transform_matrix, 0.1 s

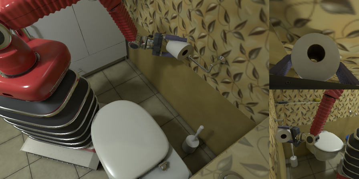R 736 388 241, 100 1 -7, 7 5 100, 103. Camera 670 -407 882, -17 57 -80, 97 23 -4
matrix: -0.014 0.065 0.998 0.736 0.998 0.054 0.010 0.388 -0.053 0.996 -0.066 0.241; gripper: 0.103

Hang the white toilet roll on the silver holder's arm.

matrix: -0.016 0.066 0.998 0.758 0.998 0.054 0.013 0.367 -0.053 0.996 -0.066 0.241; gripper: 0.101
